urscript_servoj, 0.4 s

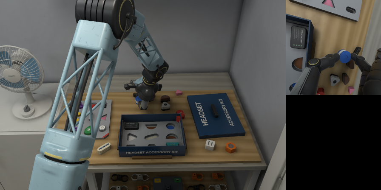R joints 33 41 -2 101 36 36 -59, 691 -335 75, 28 19 -94, 96 -10 27, 33, tips 0 8 167, 30 126 155, 0 65 178, -30 126 155. Torso joints 535. Base. Camera -302 -151 943, 77 -15 -63, -22 -98 -3
servoj([0.5841, 0.7135, -0.0359, 1.7711, 0.6217, 0.6198, -1.0372])
rq_move(199)
set_thumb([0.000, 0.008, 0.167])
set_index([0.030, 0.126, 0.155])
set_middle([0.000, 0.065, 0.178])
set_ring([-0.030, 0.126, 0.155])
set_torso([0.535])
set_base([0.000, 0.000, 0.0000])

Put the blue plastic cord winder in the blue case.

servoj([0.4430, 0.6072, -0.2201, 1.9506, 0.8195, 0.4077, -0.5701])
rq_move(224)
set_thumb([0.000, 0.012, 0.165])
set_index([0.030, 0.126, 0.156])
set_middle([0.000, 0.052, 0.179])
set_ring([-0.030, 0.127, 0.155])
set_base([0.000, 0.000, 0.0002])
